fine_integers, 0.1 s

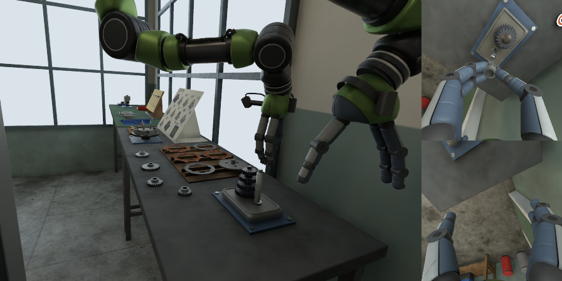R 637 -135 188, 0 0 -100, 100 0 0, 126, tips 0 -75 146, 12 74 147, -12 74 147. L 570 59 162, -6 -7 -100, 61 78 -10, 13, tips 0 14 143, 12 -16 146, -12 -16 146. Base. Camera 387 -473 319, 8 97 -24, 100 -7 6
63722,-13537,18791,-22201,-22206,29,12610,0,-7485,14559,1152,7362,14674,-1152,7362,14674,57004,5937,16201,-10092,-29344,1387,1305,0,1406,14326,1152,-1595,14605,-1151,-1623,14647,0,0,0

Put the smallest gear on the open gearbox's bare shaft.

63688,-13524,18797,-22199,-22203,41,12610,0,-7483,14560,1152,7360,14675,-1151,7360,14675,57704,5131,15395,-10274,-29267,1487,0,0,369,13913,1152,-561,14224,-1151,-546,14223,6,-4,-2
